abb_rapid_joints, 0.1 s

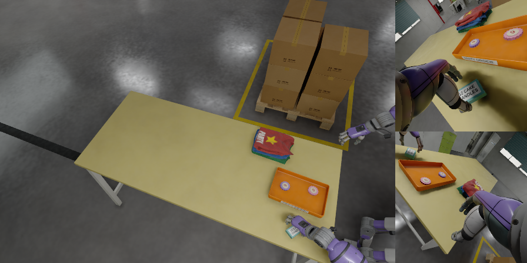R joints 100 93 -77 130 76 -52 21, 421 -307 173, 0 0 -100, 94 34 0, 59, tips 15 10 125, 21 84 125, 4 84 126, -13 84 122. L joints 76 49 -53 85 72 -55 -12, 591 234 54, 0 0 -100, -80 60 0, 69, tips 15 -5 125, 21 -89 126, 4 -89 125, -13 -90 122. Torso joints 420. Base. Camera 853 757 1432, 27 -53 -80, -92 -38 -5
T_ROB_R: MoveAbsJ [99.9,92.9,-76.5,129.6,75.7,-51.6,21.5], vmax, fine, tool0;
T_ROB_R: g_MoveTo 59.1;
T_ROB_R: Set_thumb [14.6,9.8,124.6];
T_ROB_R: Set_index [21.4,83.9,125.3];
T_ROB_R: Set_middle [3.7,83.9,125.6];
T_ROB_R: Set_ring [-12.6,84.4,121.6];
T_ROB_L: MoveAbsJ [76.5,49.3,-52.8,84.8,71.9,-55.2,-12.1], vmax, fine, tool0;
T_ROB_L: g_MoveTo 69.4;
T_ROB_L: Set_thumb [15.1,-4.6,124.8];
T_ROB_L: Set_index [21.1,-88.8,125.7];
T_ROB_L: Set_middle [4.2,-89.3,125.2];
T_ROB_L: Set_ring [-12.6,-89.8,121.8];
Set_torso [420.0];
Set_base [0.0,0.0,0.0];

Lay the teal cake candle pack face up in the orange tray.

T_ROB_R: g_MoveTo 59.4;
T_ROB_R: Set_thumb [14.7,10.4,124.6];
T_ROB_R: Set_index [21.4,84.1,125.3];
T_ROB_R: Set_ring [-12.6,83.8,121.6];
T_ROB_L: MoveAbsJ [75.7,49.1,-52.9,84.4,71.6,-54.4,-12.5], vmax, fine, tool0;
T_ROB_L: g_MoveTo 67.5;
T_ROB_L: Set_thumb [15.1,-4.6,123.8];
T_ROB_L: Set_index [21.1,-88.6,125.7];
T_ROB_L: Set_middle [4.2,-88.3,125.2];
T_ROB_L: Set_ring [-12.6,-87.8,121.8];
Set_base [0.0,-0.1,0.0];
